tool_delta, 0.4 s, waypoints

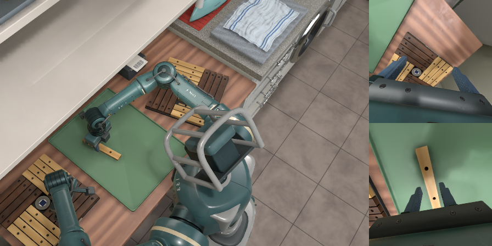R -247 1503 781, -1 100 0, 49 0 87, 42. L -299 1342 462, 0 100 -1, -19 -1 -98, 110. Base. Camera 2399, 5 86 51, 100 -6 0

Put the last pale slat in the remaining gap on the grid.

R499501520500500500500 L500500500500500499500 B500500500
